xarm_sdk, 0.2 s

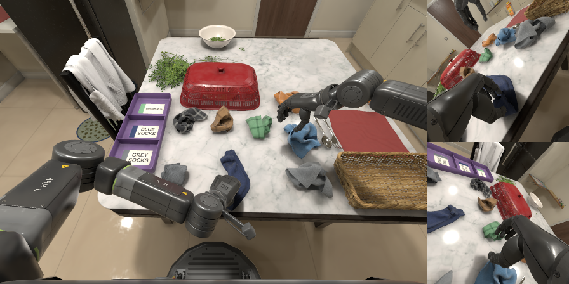R 502 -254 179, 0 1 -100, 77 64 1, 44, tips 15 18 124, 21 76 125, 4 77 125, -12 77 122, -27 79 109. L 303 -56 41, 13 -7 -99, -87 48 -14, 29, tips 15 -26 124, 21 -70 125, 4 -70 125, -12 -69 122, -28 -71 109. Base. Head 0 52. Camera 77 -2 644, 60 0 -80, 0 -100 0
right.set_servo_cartesian([502.0, -253.8, 179.0, 179.7, -0.2, 129.8])
right.set_gripper_position(387)
right.move_thumb(14.9, 17.8, 124.2)
right.move_index(20.9, 76.3, 125.3)
right.move_middle(3.9, 76.5, 125.3)
right.move_ring(-12.4, 76.8, 121.7)
right.move_little(-27.5, 78.8, 109.3)
left.set_servo_cartesian([303.1, -56.3, 41.4, -171.8, 0.1, -118.8])
left.set_gripper_position(259)
left.move_thumb(15.1, -25.9, 124.1)
left.move_index(21.0, -70.2, 125.4)
left.move_middle(4.0, -70.1, 125.2)
left.move_ring(-12.3, -68.9, 121.5)
left.move_little(-27.7, -71.0, 109.3)
base.move(0.0, 0.0, 0.0)
head.move(0.0, 51.9)

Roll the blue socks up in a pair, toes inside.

right.set_servo_cartesian([502.0, -253.8, 179.1, 179.7, -0.1, 129.8])
right.move_thumb(15.0, 17.5, 124.2)
right.move_index(20.9, 75.6, 125.3)
right.move_middle(3.9, 76.6, 125.3)
right.move_ring(-12.3, 76.2, 121.7)
right.move_little(-27.3, 78.1, 109.3)
left.set_servo_cartesian([298.1, -53.3, 39.4, -178.6, -0.1, -118.8])
left.set_gripper_position(272)
left.move_thumb(15.1, -23.9, 124.1)
left.move_index(21.0, -70.8, 125.8)
left.move_middle(4.0, -71.1, 125.2)
left.move_ring(-12.3, -69.9, 121.5)
left.move_little(-27.7, -72.0, 109.4)
base.move(-0.2, 0.2, 0.0)
head.move(-0.1, 51.8)
